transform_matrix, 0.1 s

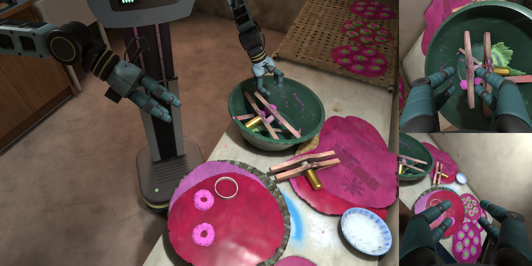R 485 -18 526, 42 70 -57, 83 -4 56, 49, tips 18 -33 131, 19 33 131, -19 33 131, -19 -33 131. L 214 433 244, 34 40 -85, 11 -91 -39, 34, tips 18 25 131, 19 -25 131, -19 -25 131, -19 25 131. Camera 879 -62 917, -60 18 -78, 29 96 -1
right matrix: -0.368 0.829 0.422 0.485 0.711 -0.041 0.702 -0.018 0.599 0.558 -0.574 0.526; gripper: 0.049; thumb: 0.018 -0.033 0.131; index: 0.019 0.033 0.131; middle: -0.019 0.033 0.131; ring: -0.019 -0.033 0.131
left matrix: 0.933 0.108 0.343 0.214 -0.043 -0.914 0.404 0.433 0.357 -0.392 -0.848 0.244; gripper: 0.034; thumb: 0.018 0.025 0.131; index: 0.019 -0.025 0.131; middle: -0.019 -0.025 0.131; ring: -0.019 0.025 0.131

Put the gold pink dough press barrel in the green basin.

right matrix: -0.368 0.828 0.422 0.485 0.711 -0.041 0.702 -0.018 0.599 0.559 -0.574 0.526
left matrix: 0.932 0.108 0.345 0.227 -0.046 -0.912 0.409 0.448 0.359 -0.397 -0.845 0.271; gripper: 0.035; middle: -0.019 -0.025 0.130
